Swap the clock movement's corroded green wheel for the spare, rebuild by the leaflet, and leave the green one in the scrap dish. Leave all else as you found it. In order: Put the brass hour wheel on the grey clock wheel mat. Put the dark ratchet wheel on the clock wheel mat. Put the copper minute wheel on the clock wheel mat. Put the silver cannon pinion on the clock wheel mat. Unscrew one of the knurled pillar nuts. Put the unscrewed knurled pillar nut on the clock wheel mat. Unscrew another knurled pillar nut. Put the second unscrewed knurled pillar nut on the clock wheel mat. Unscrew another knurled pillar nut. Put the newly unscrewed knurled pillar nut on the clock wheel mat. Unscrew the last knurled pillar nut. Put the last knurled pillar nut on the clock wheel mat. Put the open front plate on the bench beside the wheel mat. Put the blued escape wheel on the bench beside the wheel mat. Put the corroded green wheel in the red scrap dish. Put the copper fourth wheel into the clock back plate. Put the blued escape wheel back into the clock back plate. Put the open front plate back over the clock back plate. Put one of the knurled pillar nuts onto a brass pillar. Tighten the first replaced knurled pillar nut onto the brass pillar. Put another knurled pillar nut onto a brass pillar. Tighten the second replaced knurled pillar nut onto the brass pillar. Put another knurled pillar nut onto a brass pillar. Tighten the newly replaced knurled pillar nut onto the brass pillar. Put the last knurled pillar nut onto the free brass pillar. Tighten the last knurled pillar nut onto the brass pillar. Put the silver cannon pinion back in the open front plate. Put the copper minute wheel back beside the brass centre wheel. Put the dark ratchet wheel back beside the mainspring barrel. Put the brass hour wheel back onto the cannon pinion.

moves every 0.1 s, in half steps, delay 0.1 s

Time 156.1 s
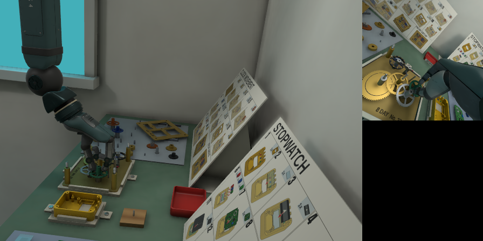C519 R458594420504600499599496484003t514533624i516560625m507544570e417455423

Ri500501500
Rt501505498i501497499m500500499
Rt501509497i501494498m500500497
hold
Rt501507498m500500497
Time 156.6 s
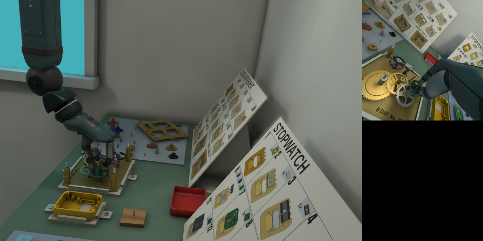C519 R458594420504600499599496484001t515535624i516558625m507544573e417455423

Ri501494498m500500497
Rm500500497
Rm500500497
hold
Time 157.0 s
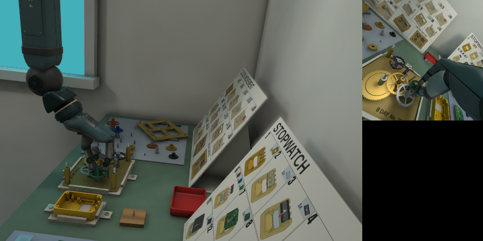C519 R458594420504600499599496484000t515535624i516557625m507544570e417455423

Rm500500497
R500492500
R500480500
R500468500m500500497
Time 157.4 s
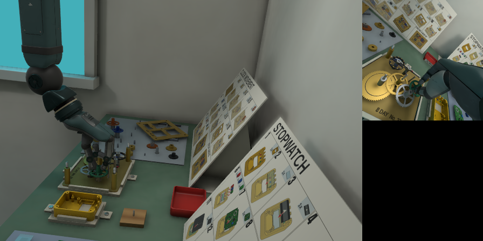C519 R458594420504600499599496484000t515535624i516557625m507544567e417455423

R500460500
R500458500
R500456500m500501498
R510454497
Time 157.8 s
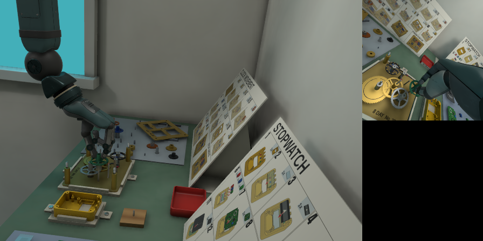C519 R458584420504600499599496484000t515535624i516557625m507544564e413447424

R531452492
R558458485500502500500
R584474476
R601488472500502500500
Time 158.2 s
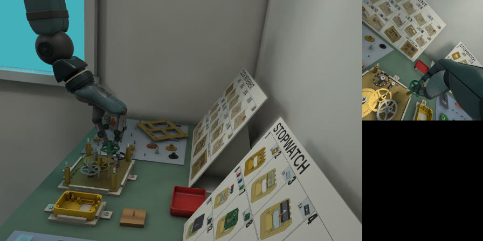C519 R468575418504600499599496484001t515536624i516557625m507545562e409440424

R605496471
R604498470500502500500
R602498471
R602504471499502498500
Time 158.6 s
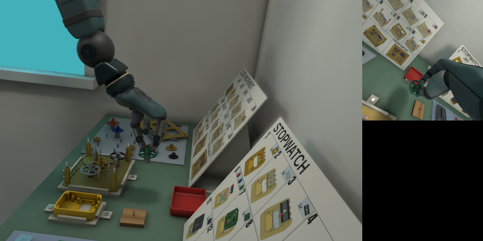C519 R491574412503600499598497482001t515536624i516557625m507545562e413447422

R602512471
R590530474
R568552481
R541558488500502497500
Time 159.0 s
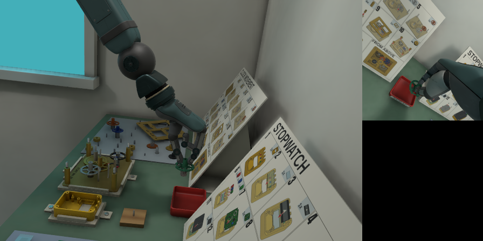C519 R511579406503600499598497482001t515536624i516557625m507545562e419462420

R515548494
R502530499
R498514501
hold
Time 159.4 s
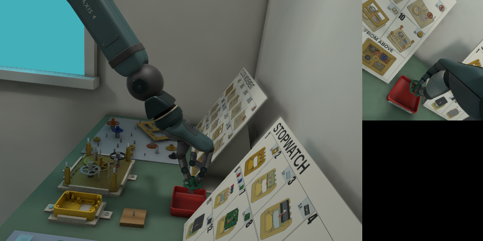C519 R515588405504600499598496481001t515536624i516557625m507545562e422474419

R500500500
hold
hold
R500508500
R500518500
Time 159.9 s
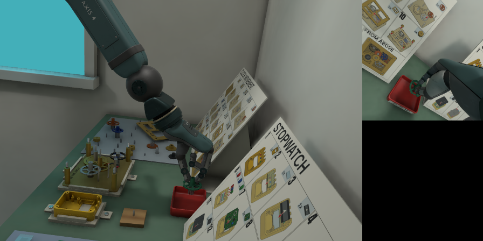C519 R515588405504600499598496481001t515536624i516557625m507545562e422474419

R500526500
R498530501
R500526500
R500520500t502505499i500496499
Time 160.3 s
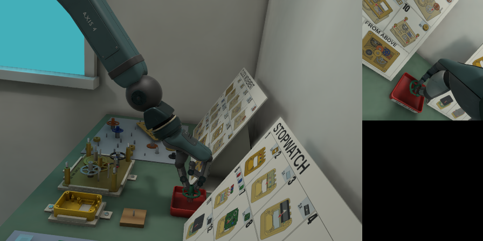C519 R515594406504600499598496481001t515536624i516557625m507545562e423479419

R500510500t501502500i500499500
Rt500499500i500501500
Rt500497500i500503500
Rt500496500i500504500
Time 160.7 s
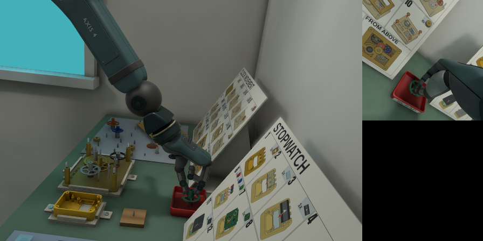C519 R515596405504600499598496481002t515535624i516558625m507545562e423481419

Ri500503500
Rt500497500i500502500m500500502
Ri499502500m500499507
Ri499502500m500499505
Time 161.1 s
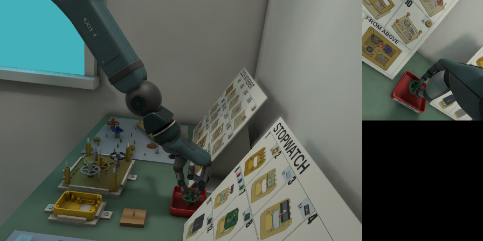C519 R515596405504600499598496481008t515531624i516562625m507545563e423481419

Rt500499500m499499507
Rm499499505
Rm500500505
Rm500500502
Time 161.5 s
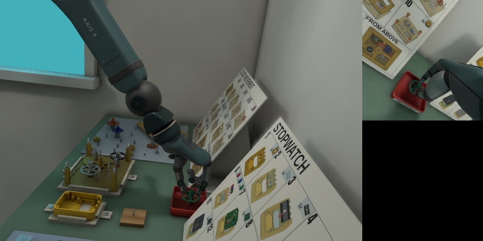C519 R515596405504600499598496481009t515530624i515564625m506543571e423481419

R500498500m500500502
R500486500
R498472501
R492452516500498500500
R480442534500494500500
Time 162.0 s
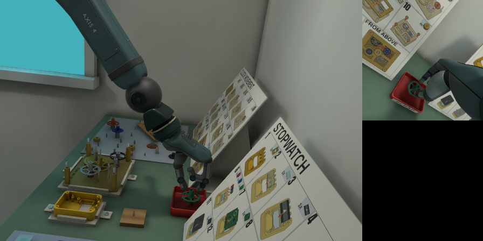C519 R515594405504600499598496481009t515530624i515564625m506543574e423478419

R463448559500490500500
R451462579500488500500
R448478592501486502500
R447490595501484502500
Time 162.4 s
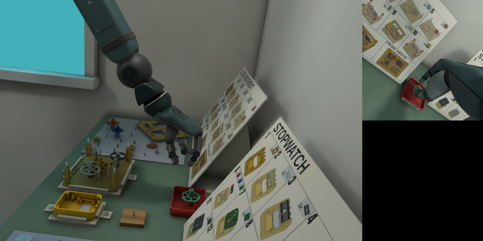C519 R507582417505600499599495487009t515530624i515564625m506543574e420463425

R446496596501484502500
R444500597501484502500
R444500597501482502500
R444500597500482500500
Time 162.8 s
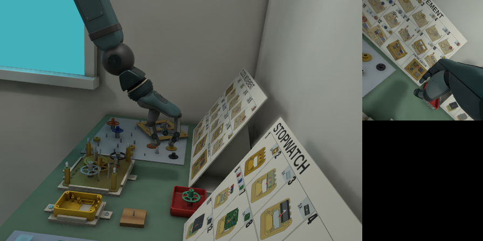C519 R497581435505600500600495498009t515530624i515564625m506543574e418454434

R444500597500482500500
R444500597501480502500
R444502600501480502500
R444502600501480502500
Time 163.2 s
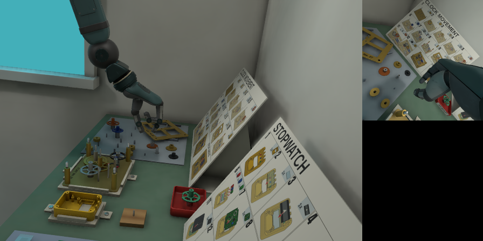C519 R483581458505600500599495514009t515530624i515564625m506543574e415450445

R445500599500478500500
R444500597500478500500
R443500598501478502500
R444500600501478502500
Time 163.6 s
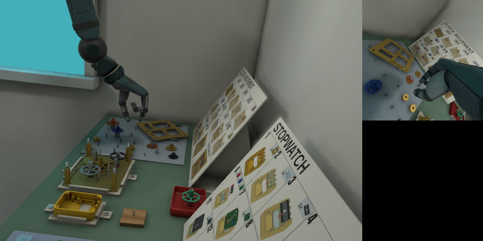C519 R470581478505600501595495529009t515530624i515564625m506543574e411447457

R444502600500478500500
R441506597500478500500
R447520587500480500500
R458534575500482500500
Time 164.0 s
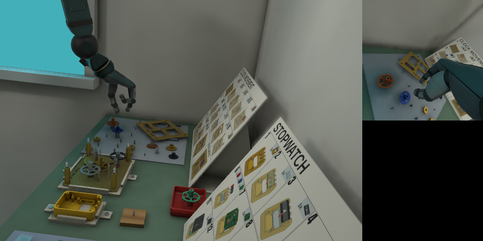C519 R458581499504600502589496545009t515530624i515564625m506543574e406447468

R473538549
R486532522501496502500
R494518509
hold
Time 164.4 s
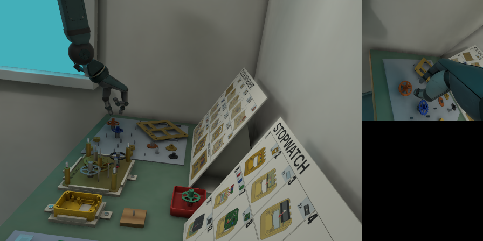C519 R452588509503600502585496553009t515530624i515564625m506543574e406453476

R498500501
hold
hold
hold
hold
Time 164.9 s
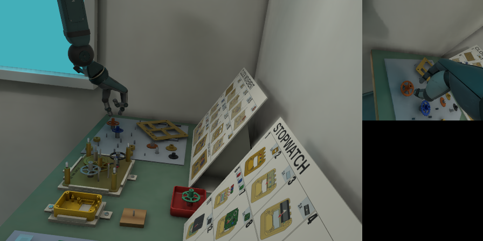C519 R451589510503600502585496553009t515530624i515564625m506543574e406454476

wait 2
R495504506500498500500
R491508514500496500500
R491516514
R493522510500498500500
R496526505
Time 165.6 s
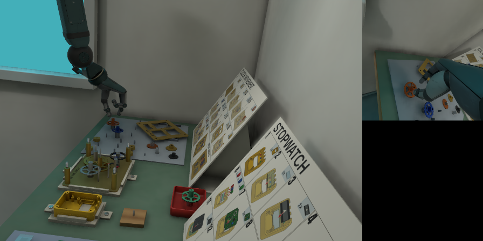C519 R450591512503600502584496555009t515530624i515564625m506543574e405455478

R500524503
R498514501
hold
hold
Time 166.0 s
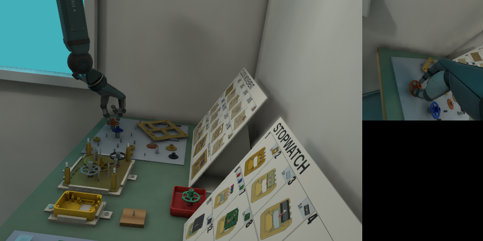C519 R449596513503600502583496555009t515530624i515564625m506543574e407459479

Rt500505500i500496500
hold
Ri500496500
Rt500504500i500496500
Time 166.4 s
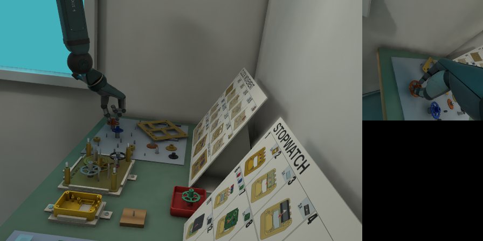C519 R449596513503600502583496555003t515534624i515561625m506543574e406459479

Rt500504500i500496500
Rt500504500i500495500
Rt500502499i500498499
Rt501506498i501494498m500500498
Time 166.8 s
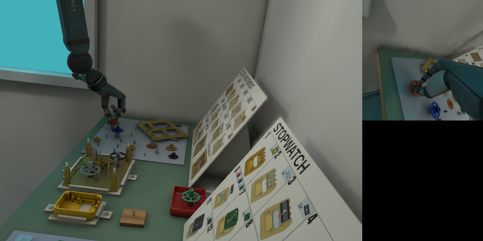C519 R449596513503600502583496555000t515535625i516558626m506543574e406459479

Rt501508497i501493497m500500497
Rt501509498i501493498
Rt501508498i501493498m500500497
Rm500500497
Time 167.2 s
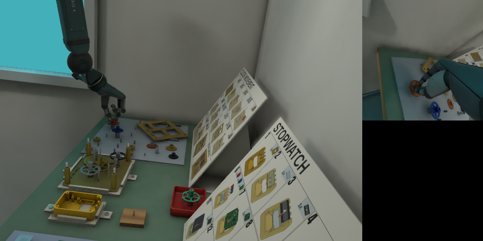C519 R449596513503600502583496555000t515536624i516557625m506543571e406459479

R500498500m500500497
R500490500
R500478500m500500497
R500474500
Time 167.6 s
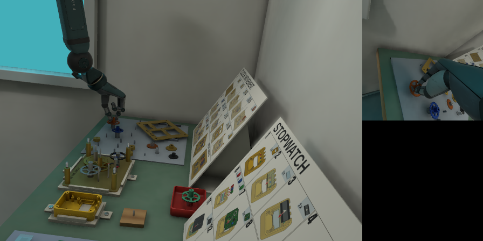C519 R449594513503600502583496555000t515536624i516557625m506544568e406459479

R499478498
R500486500m500500497
hold
hold
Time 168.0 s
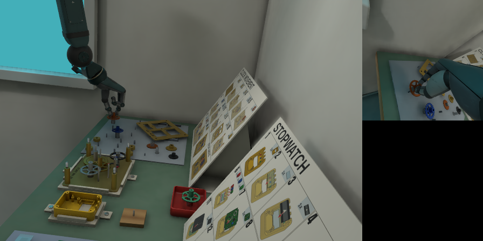C519 R449590513503600502583496555000t515536624i516557625m506544566e405455478

Rm500501498
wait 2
R500494500
R500484497
R502464489
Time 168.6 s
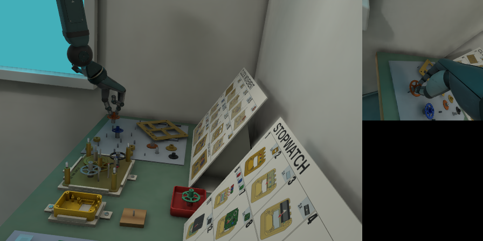C519 R449590513503600502583496555000t515536624i516557625m507545563e405454478

R501448474500504500500
R505444445500510500500
R508450418500516500500
R510466401500520500500
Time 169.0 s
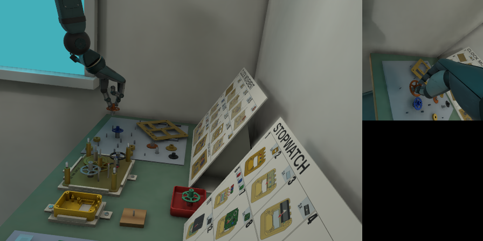C519 R450579504504600502586496550000t515536624i516557625m507545563e402445473

R510480394500522500500
R510488391500524500500
R511494389500524500500
R513498387498526501500
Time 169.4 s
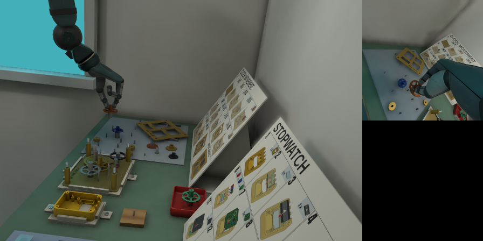C519 R452575482504600502594495535000t515536624i516557625m507545563e403438461

R513500387498526501500
R510500387500526500500
R510500387499526498500
R510500387498526501500
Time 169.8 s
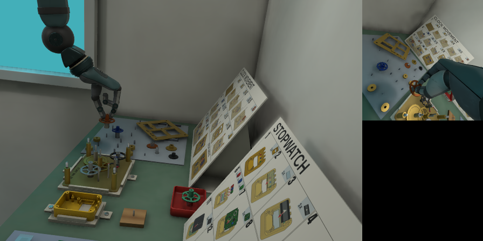C519 R454574461504600501598496518000t515536624i516557625m507545563e406437448

R510500387498526501500
R511500386499526498500
R510504387499526498500
R508518398498524501500
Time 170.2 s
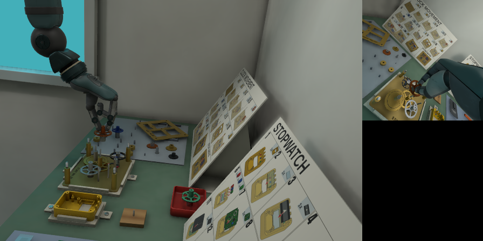C519 R457574435505600500600495496000t515536624i516557625m507545563e407437434

R506530417498518501500
R504534448499510498500
R501532477499504498500
R498520494
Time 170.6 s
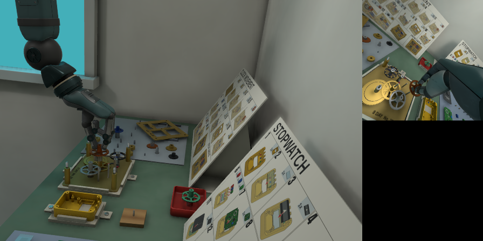C519 R458581421505600500599495484000t515536624i516557625m507545563e410442425

R499506498
hold
hold
hold
hold
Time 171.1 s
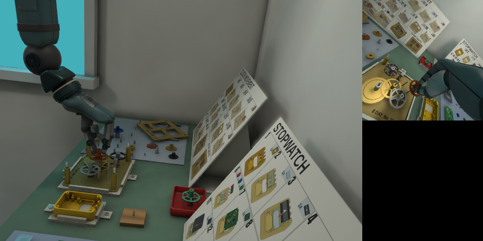C519 R458582420505600499599495484000t515536624i516557625m507545563e412444424

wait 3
R500502500
R500506500
R501508502
R501510502t502508498
R500510500
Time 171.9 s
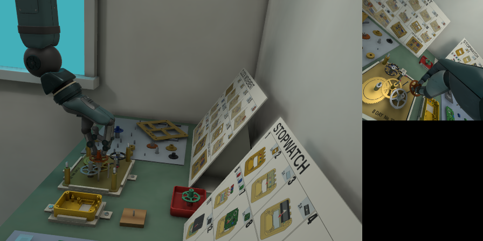C519 R458583420505600499599495484000t515536624i516557625m507545563e412445424

R499510498
R499510498
R500512500
R500512500
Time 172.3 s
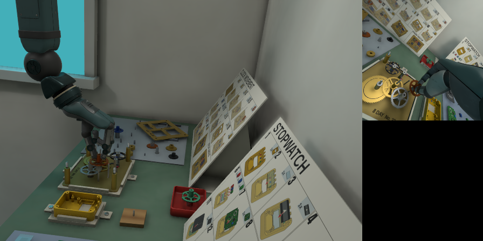C519 R458586420505600499599495484000t515537625i516558625m507545563e413447423

R500510500
R500510500
R500510500
R500510500
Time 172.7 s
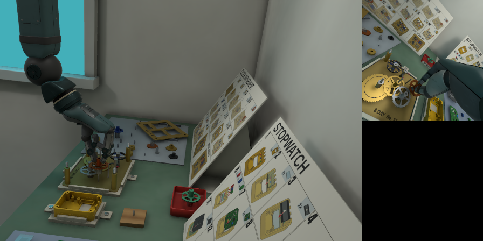C519 R458589420505600499599495484000t515537625i516558625m507545563e415450423

R500510500
R500510500
R500510500
R500512500
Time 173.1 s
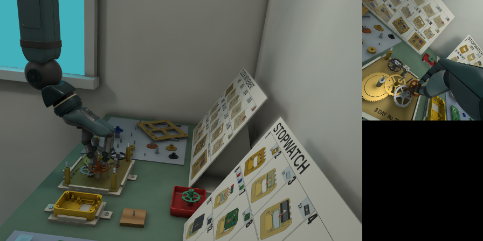C519 R458591420505600499599495484000t515537625i516557625m507545563e416452423

R500512500
R500510500
R500510500
R500508500t501504499i501496499
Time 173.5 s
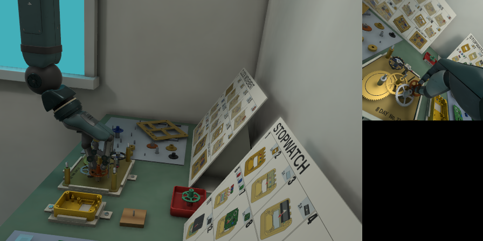C519 R458593420504600499599495484000t515536625i516557625m507545563e417454423

Rt500501500i500501500
Rt500498500i500502500
Rt500496500i499504500
Rt500493500i499506500m500500502
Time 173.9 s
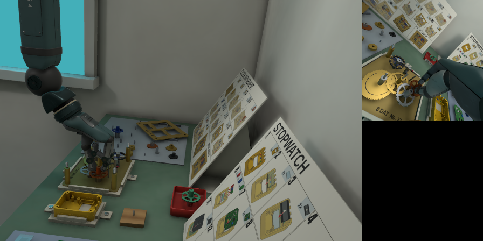C519 R458594420505600499599495484002t515535625i516559626m507545563e417455423

Rm500497504
R500500500t500497500m500499507
Ri500501500m500500504
Rm500500503
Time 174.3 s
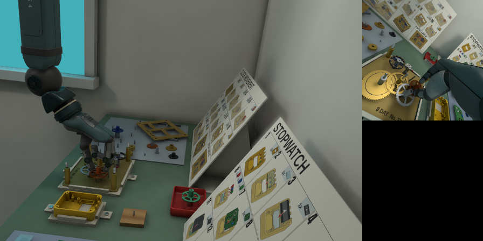C519 R458594420505600499599495484010t515529625i515565626m507543568e417455423

Rm500500502
hold
Rm500500502
Rm500500502
Rm500500502
Rm500500502
R500492500m500500502
R500480500
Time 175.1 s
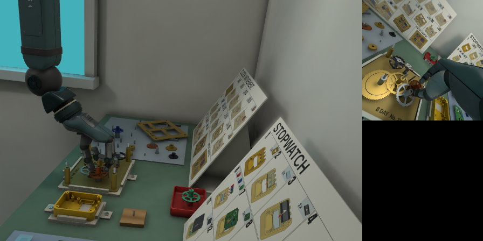C519 R458594420505600499599495484010t515529625i515565626m507543572e417455423

R500462507500498500500m499501502
R501442519500496500500
R500444544501490502500
R502462578500482500500
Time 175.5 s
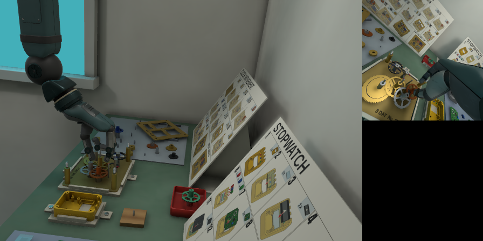C519 R458586422505600499599495486010t515529625i515565626m506543574e414448425

R502482602500476500500
R502494609500474500500
R501498610500474500500
R500500613501474502500
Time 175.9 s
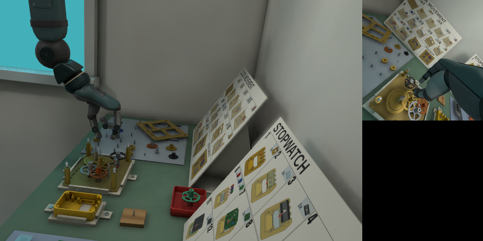C519 R459581441505600500600495502010t515529625i515565626m506544574e412443437

R500500613501474502500
R500500613500474500500
R500500613502476499500
R500500613502476499500
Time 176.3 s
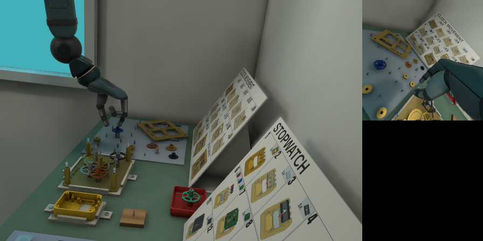C519 R459581462504600500598496520010t515529625i515565626m506544574e410443450

R500510606500478500500
R498526590501482502500
R498534563503488500500
R499536530
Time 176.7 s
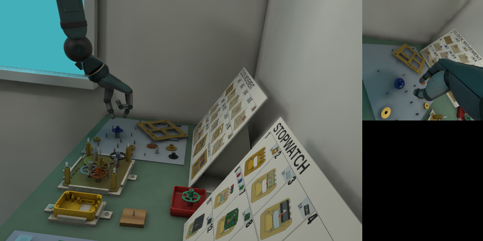C519 R459582484504600501593496536010t515529625i515565626m506544574e409447463

R499526508
R498512501
hold
R500500500500500500500
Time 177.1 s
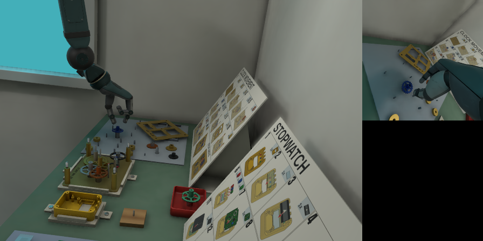C519 R458589490504600502592496539010t515529625i515565626m506544574e411452466

hold
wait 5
R497502510500498500500
R493506517500496500500
R491516519500496500500
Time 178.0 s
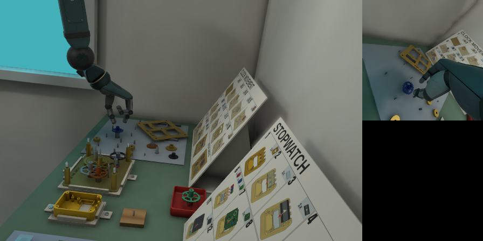C519 R458589492504600502591496540010t515529625i515565626m506544574e411453466

R493524515500496500500
R497526510
R498524504
hold
